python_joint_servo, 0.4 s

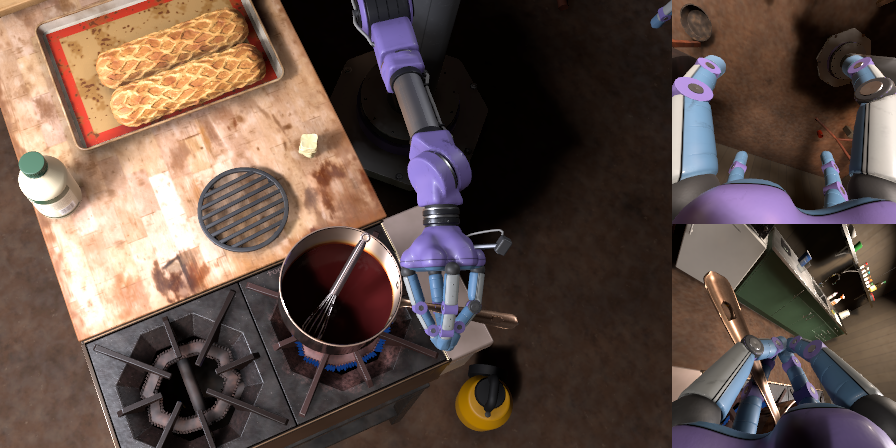R joints 52 -8 55 -9 -40 110, 996 -189 225, 96 -6 -28, -4 -100 8, 0, tips 0 -6 177, 6 6 179, -7 5 180, -15 -8 183. L joints -6 132 121 147 -76 136, 445 405 242, 0 0 -100, 0 -100 0, 195, tips 0 110 179, 110 0 179, 0 -110 179, -110 0 179. Camera 1261 -425 1494, -35 6 -93, 10 99 2
right.servo_j([0.906, -0.138, 0.958, -0.165, -0.695, 1.921])
right.gripper.move(0.000)
right.move_thumb(0.000, -0.006, 0.177)
right.move_index(0.006, 0.006, 0.179)
right.move_middle(-0.007, 0.005, 0.180)
right.move_ring(-0.015, -0.008, 0.183)
left.servo_j([-0.104, 2.308, 2.103, 2.562, -1.329, 2.374])
left.gripper.move(0.195)
left.move_thumb(0.000, 0.110, 0.179)
left.move_index(0.110, 0.000, 0.179)
left.move_middle(0.000, -0.110, 0.179)
left.move_ring(-0.110, 0.000, 0.179)

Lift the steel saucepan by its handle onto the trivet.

right.servo_j([0.808, -0.093, 1.191, -0.091, -0.887, 1.960])
right.move_thumb(0.000, 0.023, 0.155)
right.move_index(-0.039, 0.000, 0.139)
right.move_middle(0.000, -0.041, 0.140)
right.move_ring(0.041, 0.000, 0.139)
left.servo_j([-0.101, 2.302, 2.105, 2.558, -1.335, 2.379])
